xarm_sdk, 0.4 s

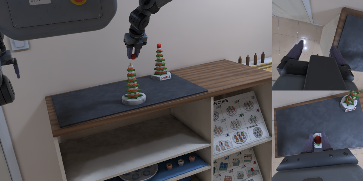R 374 -351 242, 58 1 -82, 1 -100 0, 27. L 512 227 210, 29 0 -96, 0 -100 0, 94. Base. Camera -824 73 513, 89 -31 -34, -36 -93 -10
right.set_servo_cartesian([373.5, -350.6, 241.8, -179.8, -35.3, 0.7])
right.set_gripper_position(243)
left.set_servo_cartesian([511.6, 227.3, 210.2, 180.0, -17.1, 0.1])
left.set_gripper_position(850)
base.move(0.0, 0.0, 0.0)

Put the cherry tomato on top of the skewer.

right.set_servo_cartesian([374.7, -332.2, 239.5, -179.8, -35.1, 0.4])
right.set_gripper_position(209)
left.set_servo_cartesian([511.5, 227.1, 210.1, 179.9, -17.1, 0.1])
base.move(-0.1, -0.2, 0.0)
